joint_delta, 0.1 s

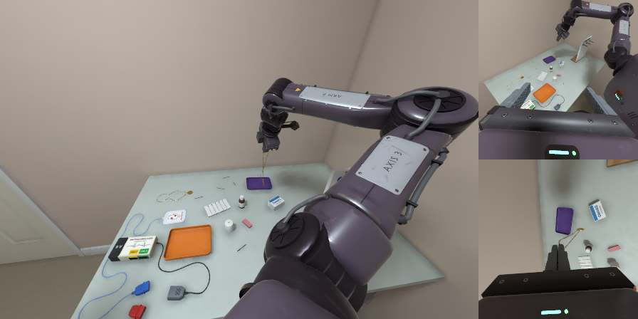R joints 42 129 -41 106 -70 5 -136, 314 -664 323, 25 -42 -87, -61 63 -48, 1. L joints 109 42 -69 92 -63 55 -106, 448 0 525, -20 -85 -49, -98 22 1, 110. Torso joints 722. Base. Camera 100 -81 655, 43 -73 -53, -86 -51 0

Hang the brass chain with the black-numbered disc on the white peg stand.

R496497504498499499501499 L500498497495500501496500 B445522463
